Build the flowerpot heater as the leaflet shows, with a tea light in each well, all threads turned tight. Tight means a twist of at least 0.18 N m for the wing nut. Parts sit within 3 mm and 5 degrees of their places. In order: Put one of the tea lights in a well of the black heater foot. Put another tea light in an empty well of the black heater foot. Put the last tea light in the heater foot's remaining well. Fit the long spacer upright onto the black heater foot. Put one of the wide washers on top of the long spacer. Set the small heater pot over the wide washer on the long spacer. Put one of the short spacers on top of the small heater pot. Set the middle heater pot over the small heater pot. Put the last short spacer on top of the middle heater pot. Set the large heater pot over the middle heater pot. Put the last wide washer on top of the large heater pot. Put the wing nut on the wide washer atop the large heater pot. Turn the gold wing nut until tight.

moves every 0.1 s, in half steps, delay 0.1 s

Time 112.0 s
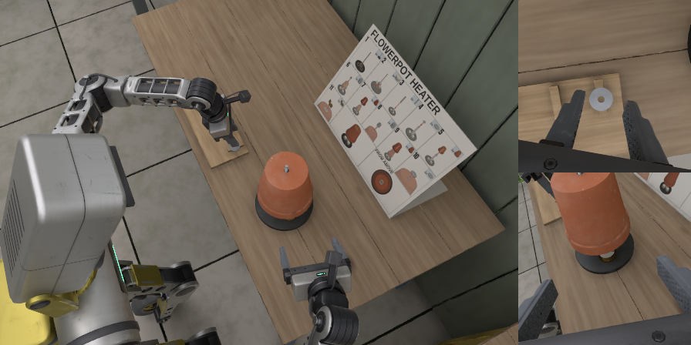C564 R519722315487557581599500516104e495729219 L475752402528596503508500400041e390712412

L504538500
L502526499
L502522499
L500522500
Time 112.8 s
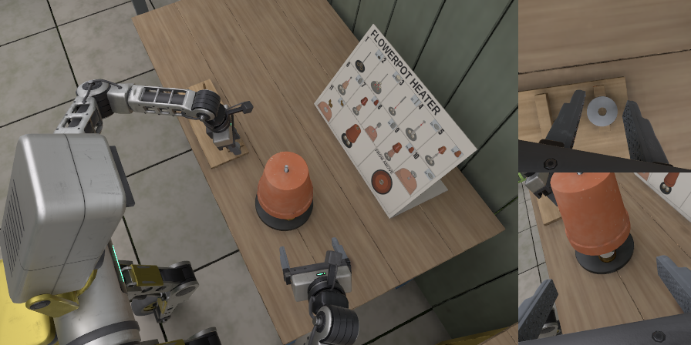C564 R519722315487557581599500516104e495729219 L476764402528596503508500400041e389716411

hold
L500500500500500500484
hold
hold
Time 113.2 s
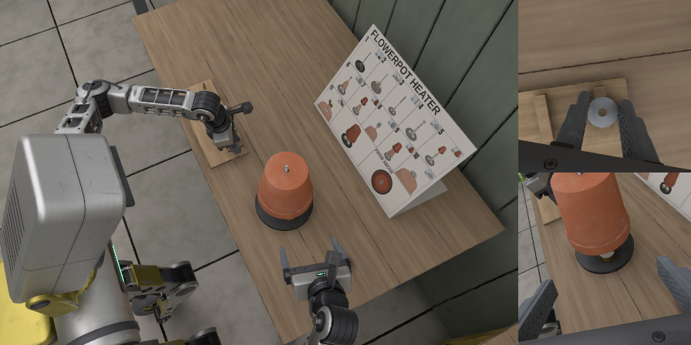C564 R519722315487557581599500516104e495729219 L476765402528596503508500400029e389716410

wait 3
L502474499500500500492
L503446497500502500500
L510432488500508500490
L518428474500514500500
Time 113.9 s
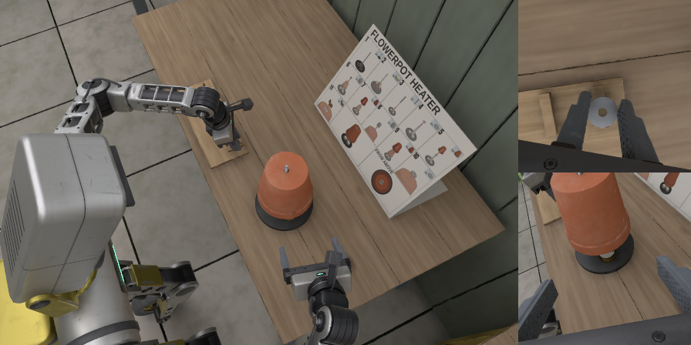C564 R519722315487557581599500516104e495729219 L476759402528596502508500400029e390715411

L531422458500522500500
L540416448500528500500
L545416444498532501500
L545416444500532500500
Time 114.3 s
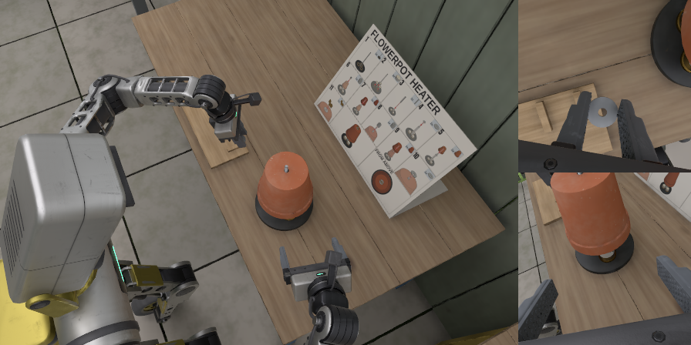C564 R519722315487557581599500516104e495729219 L483741394528596498492500400029e401713411

L545416443500532500500e580456491
L545416443500532500500e571430495
L546420440500532500500e569424489
L549426437500534500500e568426481
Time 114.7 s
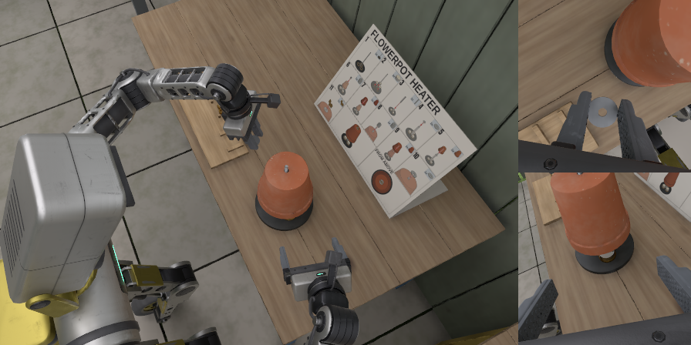C564 R519722315487557581599500516104e495729219 L493723381526596491467500406029e419703409

L551444436500536500500e563438474
L551464436499534498500e560462467
L540486448499528498500e548486469
L528500466500520500500e530496478
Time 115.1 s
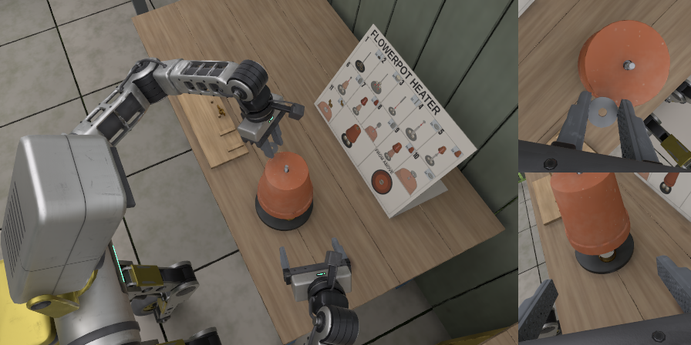C564 R519722315487557581599500516104e495730219 L503710367523596485444500417029e433690403

L515502484e515502488
L504500494499502498500
hold
hold
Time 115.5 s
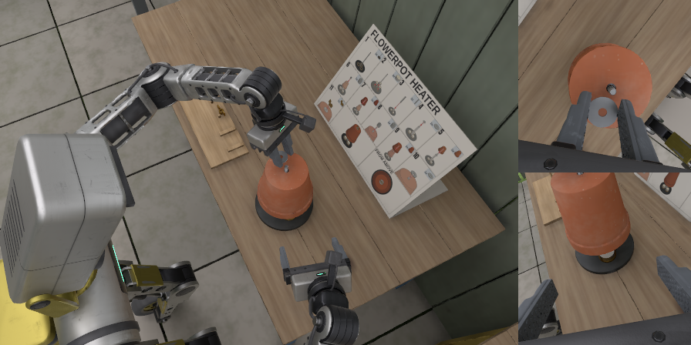C564 R519722315487557581599500516104e495729219 L507710362521596483436500423029e438690400

L510502486
L517502472
L516506475
L508508486
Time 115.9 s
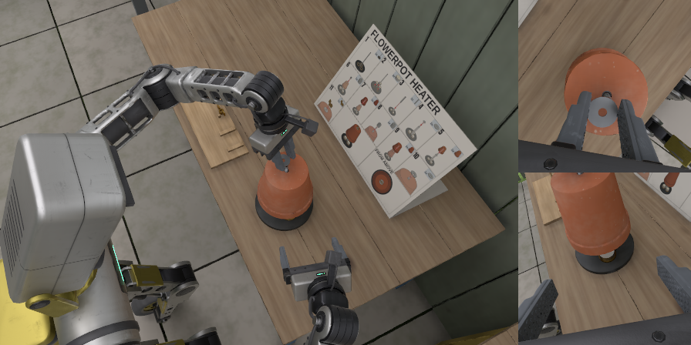C564 R519722315487557581599500516104e495730219 L509710359522596482436500423029e440690398

L503506497
hold
hold
hold
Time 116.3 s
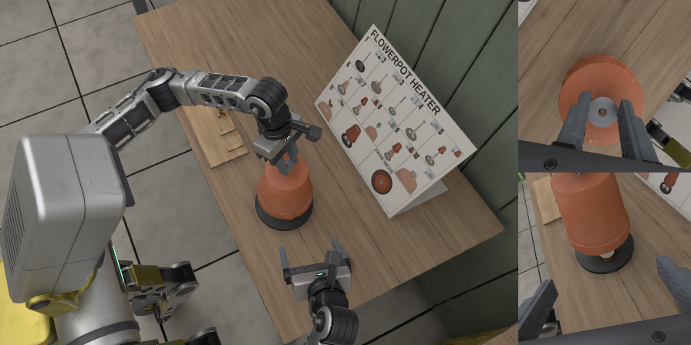C564 R519722315487557581599500516104e495730219 L510712357522596483436500423029e441690397

hold
L497500499
L497502499
L500508500
L500510500
L500512500
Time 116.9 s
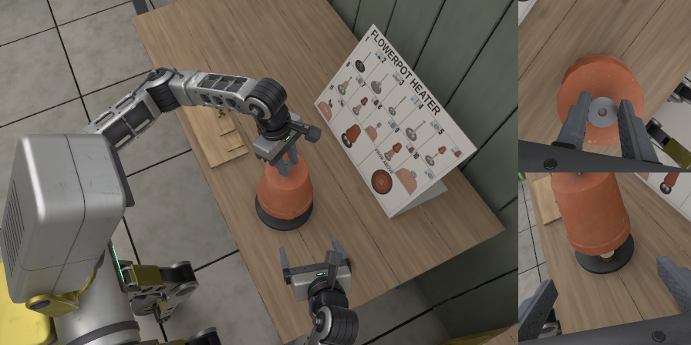C564 R519722315487557581599500516104e495730219 L510712357522596483436500423029e441691398

L500508500
L500504500
hold
hold
